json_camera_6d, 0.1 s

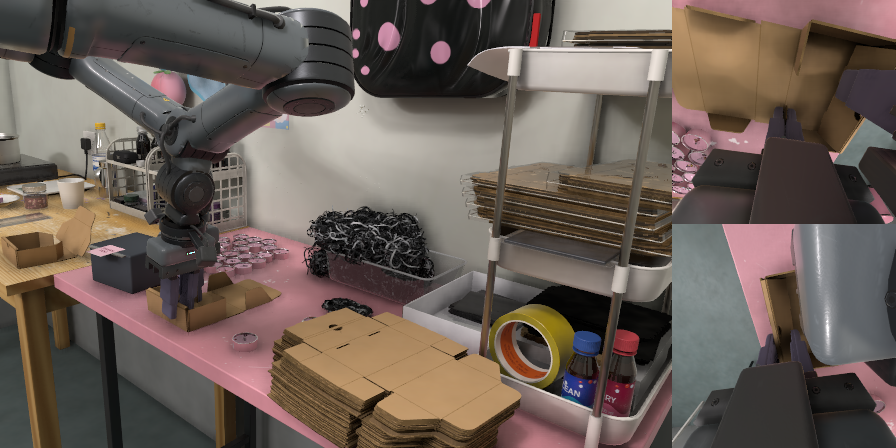R -257 134 925, -15 92 37, 67 -18 72, 21. L -259 127 1019, -3 96 27, -67 18 -72, 6. Base. Camera 415, 3 -96 -27
{"right": {"position": [-0.257, 0.134, 0.925], "rotation": [-0.727, -0.355, 0.588, 0.670, -0.176, 0.722], "gripper": 0.021}, "left": {"position": [-0.259, 0.127, 1.019], "rotation": [0.739, 0.205, -0.642, -0.673, 0.176, -0.718], "gripper": 0.006}, "base": [0.000, 0.000, 0.000]}

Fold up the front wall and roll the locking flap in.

{"right": {"position": [-0.259, 0.135, 0.924], "rotation": [-0.731, -0.330, 0.597, 0.670, -0.184, 0.719], "gripper": 0.015}, "left": {"position": [-0.259, 0.110, 1.014], "rotation": [0.739, 0.204, -0.642, -0.673, 0.177, -0.719], "gripper": 0.018}, "base": [0.000, 0.000, 0.000]}
